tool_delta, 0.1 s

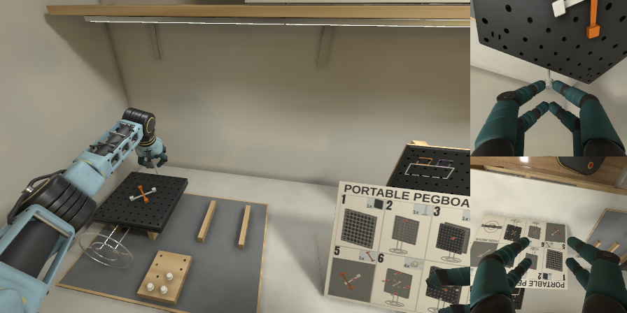R 317 331 141, 2 94 34, -100 0 4, 55, tips 19 -36 131, 19 35 131, -19 36 131, -19 -36 131. L -290 472 660, -11 90 42, -97 0 -26, 8, tips 19 12 131, 19 -12 131, -19 -6 129, -19 7 129. Base. Head 21 34. Camera 1486, 0 57 82, 100 0 0

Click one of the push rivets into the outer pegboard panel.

R500500500500500500501t500500500i500500500m500500500r500500500 L502500503500500500492t500494498i500510496m500503499r500497499 B500500500 E500500
